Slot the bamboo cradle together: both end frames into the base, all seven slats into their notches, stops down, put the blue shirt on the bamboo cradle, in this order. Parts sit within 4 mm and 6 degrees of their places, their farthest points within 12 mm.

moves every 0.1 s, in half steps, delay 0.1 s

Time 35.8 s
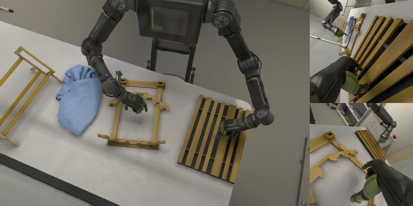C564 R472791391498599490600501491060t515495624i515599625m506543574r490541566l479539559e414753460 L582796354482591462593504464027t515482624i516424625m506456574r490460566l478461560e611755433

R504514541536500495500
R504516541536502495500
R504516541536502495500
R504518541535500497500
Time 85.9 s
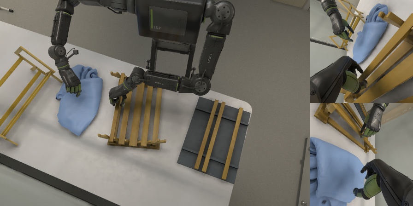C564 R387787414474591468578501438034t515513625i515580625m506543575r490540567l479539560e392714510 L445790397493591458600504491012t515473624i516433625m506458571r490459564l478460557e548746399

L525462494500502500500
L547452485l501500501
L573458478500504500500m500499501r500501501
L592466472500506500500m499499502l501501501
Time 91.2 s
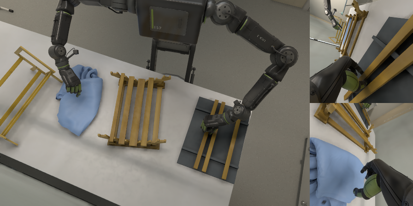C564 R387787414474591468578501438034t515513625i515580625m506543575r490540567l479539560e392714510 L560802363481591463593504464007t515470625i516440626m506456574r490460566l479461559e632714413

Lm500500497r500500497
L500494503t502481494i503518493m500500497r500500497l501500497
L499484502m500500497r500500497
L493468502m500500497r500500497l500500498
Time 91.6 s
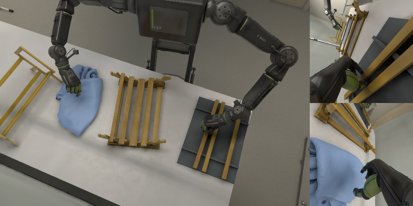C564 R388787414474591468578501438034t515513625i515580625m506543575r490540567l479539560e392714510 L560801363481591463593504464006t515470624i516440625m506456570r490460562l479461556e632713413

L484452505i502517494m500500497r500500497l500500498
L467438510
L447432517499498502500m500500497r500499498l500499498
L429436521499496502500e493474480
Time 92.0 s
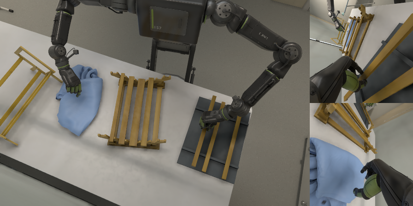C564 R388787414474591468578501438034t515513625i515580625m506543575r490540567l479539560e392714510 L555790364482591463593504464006t515469624i515440626m506456567r491461559l479461553e634709413

L416444524500496500500m500500497
L409454526502494501500r499499499l500499499
L407462529502492501500
L406468531502494501500m500499499r499499499l500499499
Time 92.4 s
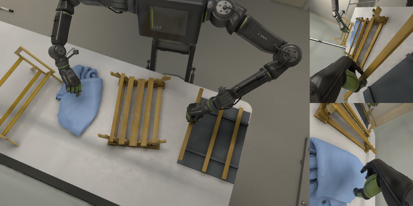C564 R387787414474591468578501438034t515513625i515580625m506543575r490540567l479539560e392714510 L536779369483591462594504467006t515469624i515440626m506456564r490459557l479459552e630705407

L406472531502494501500
L404476530502492501500
L404480530500490500500r500498499
L404482530499490502500
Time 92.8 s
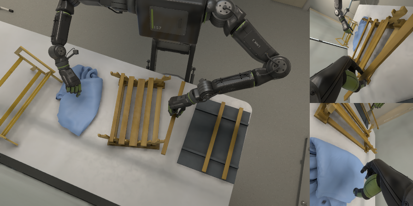C564 R387787414474591468578501438034t515513625i515580625m506543575r490540567l479539560e392714510 L515774375485591461596504472007t515469624i515440626m506455563r490459557l478459551e619711396

L404484530499492502500
L407488529500492500500
L406490531500492500500
L403490531499492502500
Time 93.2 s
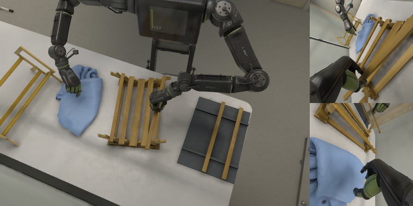C564 R387787414474591468578501438034t515513625i515580625m506543575r490540567l479539560e392714510 L493771381488591460598504479007t515469624i515440626m506455563r490457556l478459551e601722388

L403492531499492502500e391530482
L406494531500494500500
L406498531500494500500
L406498531499494502500
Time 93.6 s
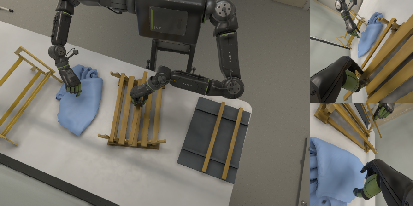C564 R387787414474591468578501438034t515513625i515580625m506543575r490540567l479539560e392714510 L472770387490591459599503484007t515469624i515440626m506455563r490457556l478459551e577729384

L406500531499494502500
L406504531500494500500
L407508529500496500500
L415510528499498502500
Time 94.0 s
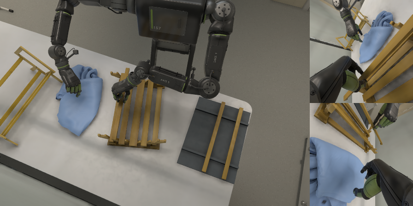C564 R387787414474591468578501438034t515513625i515580625m506543575r490540567l479539560e392714510 L450771393492591459599503489007t515469624i515440626m506455563r490457556l478459551e554733387

L431514525
L451516518e449498524
L474514511
L489508504
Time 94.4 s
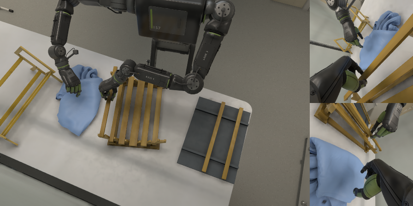C564 R387787414474591468578501438034t515513625i515580625m506543575r490540567l479539560e392714510 L436774398493591458599503490007t515469624i515440626m506455563r490457556l478459551e538734393

hold
hold
L503498502
hold
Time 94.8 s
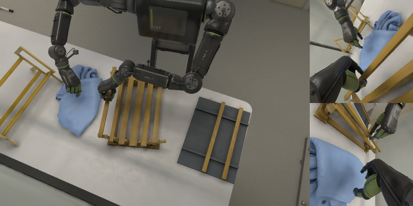C564 R387787414474591468578501438034t515513625i515580625m506543575r490540567l479539560e392714510 L435776398492590458599504490007t515469624i515440626m506455563r490457556l478459551e536734394

hold
hold
L504496501
hold
hold
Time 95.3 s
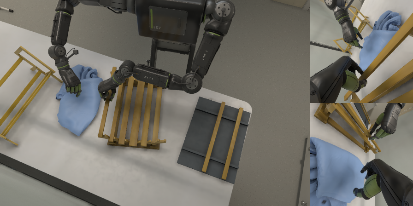C564 R387787414474591468578501438034t515513625i515580625m506543575r490540567l479539560e392714510 L435776398492590458599504490007t515469624i515440626m506455563r490457556l478459551e537734394

hold
L504506505498498499500
L504516508497496500500
L502520507
L503518502497500500500
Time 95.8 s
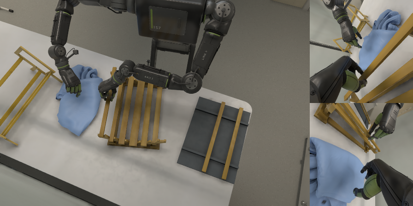C564 R387787414474591468578501438034t515513625i515580625m506543575r490540567l479539560e392714510 L435777398493590457600504491007t515469624i515440626m506455563r490457556l478459551e536735395

L502512497
L502506494
L502504494
L503504500503500500500
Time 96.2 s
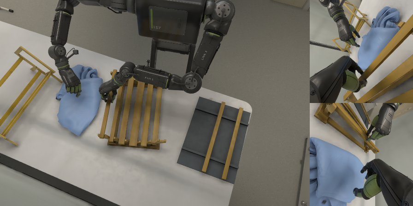C564 R387787414474591468578501438034t515513625i515580625m506543575r490540567l479539560e392714510 L435781398493590456600504491007t515469624i515440626m506455563r490457556l478459551e537736395

L503506502
L504506505503500500500t501486496i502514495
Lt501496499i501505499
L503498502502500501500t500501500i500499500
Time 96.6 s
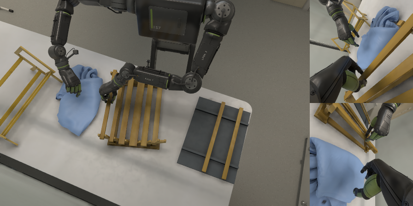C564 R387787414474591468578501438034t515513625i515580625m506543575r490540567l479539560e392714510 L435782398493590458600504491007t515469624i515440626m506455563r490457556l478459551e537737396

R503496502 Lt501504500i500497500
Lt500505500i499496499
Lt500505500i499495499m500502503r500502504l500500503
Lt500501500m500501504r500501504l500501503
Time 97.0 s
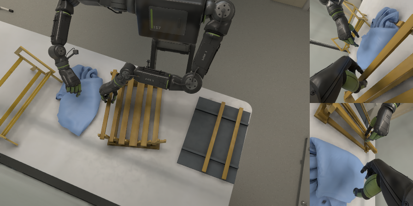C564 R387787414474591468578501438034t515513625i515580625m506543575r490540567l479539560e392714510 L435783398493591459600504491012t515473624i515436626m506455563r490457556l478459551e537737396

Li500498500m500501508r500502507l501502506
Ll500501503
Li500501500m500500503r500500503l500500503
Lm500500502r500500502l500500502
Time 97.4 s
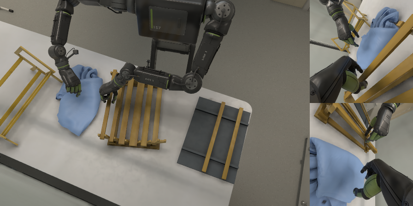C564 R387787414474591468578501438034t515513625i515580625m506543575r490540567l479539560e392714510 L435783398493591459600504491014t515474624i515432625m506457570r490460563l478460556e537737396

Li500501500m500500502r500500502
hold
Lm500500502r500500502l501500501
L504488501
L508476499t500501500i500499500
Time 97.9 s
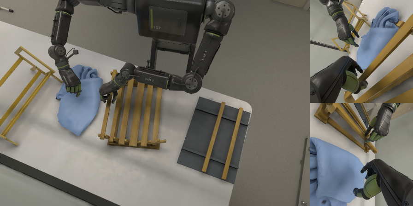C564 R387787414474591468578501438034t515513625i515580625m506543575r490540567l479539560e392714510 L435782398493591459600504491014t515474624i515433625m506457573r490460566l479461559e537737396

L526466492m500499501
L548460487
L574462479500502500500
L591472474500504500500i500501500e582482459
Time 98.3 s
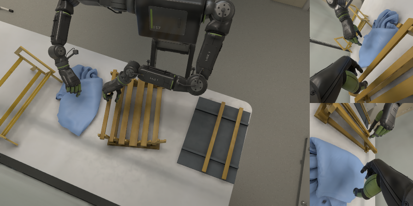C564 R387787414474591468578501438034t515513625i515580625m506543575r490540567l479539560e392714510 L442775396492591458599504491016t515474624i515431625m506456574r490459566l479460559e542735392

L600484471500506500500e595482465
L603490471500508500500
L603496471501508498500
L602502470501506498500
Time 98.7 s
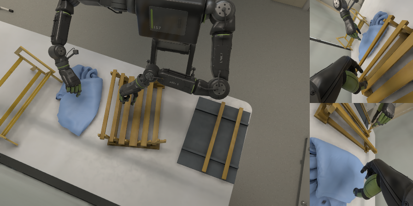C564 R387787414474591468579501438034t515513625i515580625m506543575r490540567l479539560e392714510 L464772390490591459599505486015t515474624i515432625m506456574r490459566l479460559e564732385

L602506470500506500500
L603508471500508500500
L606510470500508500500
L603510471500508500500
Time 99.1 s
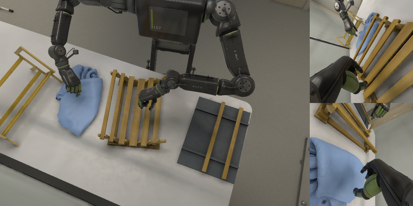C564 R387787414474591468578501438034t515513625i515580625m506543575r490540567l479539560e392714510 L486774383488591460598505480015t515474624i515432625m506456574r490459566l479460559e588727386

L600512471500508500500
L600514471500508500500e586446526
L602516470500506500500
L602516470500506500500
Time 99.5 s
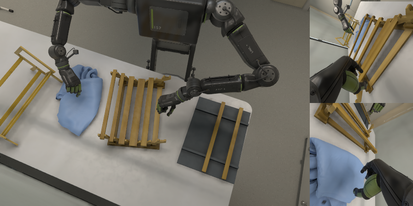C564 R387787414474591468578501438034t515513625i515580625m506543575r490540567l479539560e392714510 L509777377485591460597505474015t515474624i515432625m506456574r490459566l479460559e610718392

L602518470500508497500
L602520470500508497500
L599520470500506500500
L593522471500504500500
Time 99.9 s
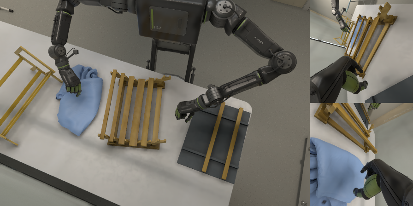C564 R387787414474591468578501438034t515513625i515580625m506543575r490540567l479539560e392714510 L531781370484591461595504469015t515474624i515432625m506456574r490459566l479460559e624706399

L594524473500506500500
L598526474500508500500
L599526473498506499500
L596530473498504499500
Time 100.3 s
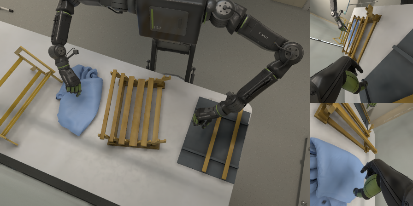C564 R387787414474591468578501438034t515513625i515580625m506543575r490540567l479539560e392714510 L551787364482591462594504465015t515474624i515432625m506456574r490459566l479460559e632705410

L583530478
L567530481500502500500
L547524485
L525518494
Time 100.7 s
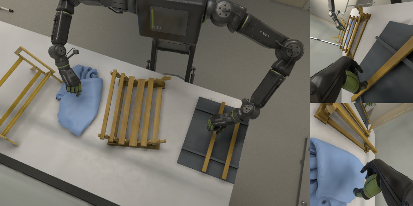C564 R388787414474591468578501438034t515513625i515580625m506543575r490540567l479539560e392714510 L568794360481591462593505464015t515474624i515432625m506456574r490459566l479460559e635707415

L511510499
L503504500
hold
hold
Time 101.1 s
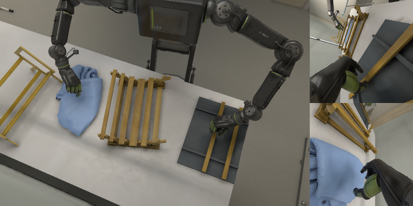C564 R388787414474591468578501438034t515513625i515580625m506543575r490540567l479539560e392714510 L570796359481591462593505464015t515474624i515432625m506456574r490459566l479460559e635708415

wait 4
L500498500
hold
hold
L498508503
L498516503500502497500e493502490
L498518503
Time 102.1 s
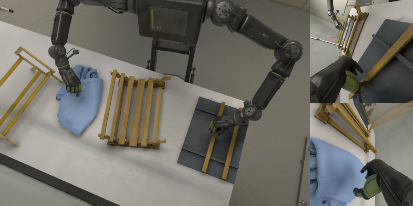C564 R388787414474591468578501438034t515513625i515580625m506543575r490540567l479539560e392714510 L570797359481591462593504464015t515474624i515432625m506456574r490459566l479460559e635709415

L500516500500500500500
L502514501
L502510501
L502508501
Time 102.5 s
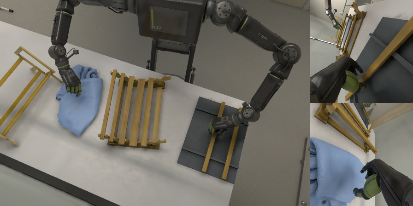C564 R388787414474591468578501438034t515513625i515580625m506543575r490540567l479539560e392714510 L569801359482591463593504463015t515474624i515432625m506456574r490459566l479460559e633710413

hold
L499502502
L499500502t500495500i500505500
hold
